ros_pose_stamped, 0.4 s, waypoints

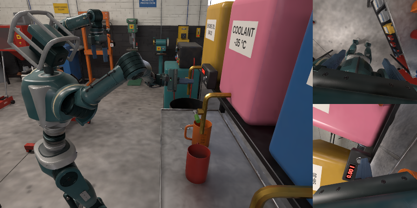R 566 -430 445, 68 -73 -4, -44 -37 -82, 0. L 288 -13 542, 0 0 -100, 0 -100 0, 110. Camera -202 -979 744, 63 66 -42, 73 -69 0
right_pose: {position: {x: 0.5656, y: -0.4303, z: 0.4447}, orientation: {x: -0.455, y: 0.559, z: -0.692, w: 0.048}}
right_gripper: {position: 0.0000}
left_pose: {position: {x: 0.2881, y: -0.0133, z: 0.5418}, orientation: {x: 1.000, y: 0.001, z: 0.000, w: 0.000}}
left_gripper: {position: 0.1100}

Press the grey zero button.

right_pose: {position: {x: 0.5993, y: -0.4153, z: 0.4545}, orientation: {x: -0.471, y: 0.528, z: -0.706, w: 0.024}}
right_gripper: {position: 0.0001}
left_pose: {position: {x: 0.2882, y: -0.0129, z: 0.5420}, orientation: {x: 1.000, y: 0.001, z: -0.001, w: 0.001}}
